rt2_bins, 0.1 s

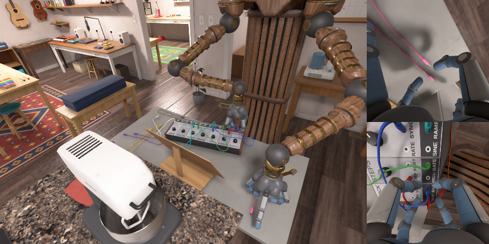R 385 -24 84, 0 0 -100, -85 53 0, 56, tips 0 -33 179, 33 0 179, 0 42 179, -41 0 179. L 774 282 59, 0 0 -100, -10 99 0, 44, tips 0 32 163, 146 0 158, 0 -32 163, -146 0 157. Base. Camera 1343 325 879, -62 -51 -59, -58 81 -9

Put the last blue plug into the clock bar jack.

0 128 128 130 128 128 128 192 128 128 128 128 128 128 128 126 128 129 128 128 128 128 128 128 128 128 198 128 128 128 128 128 128 128 128 128 128 128 128 128 128 128
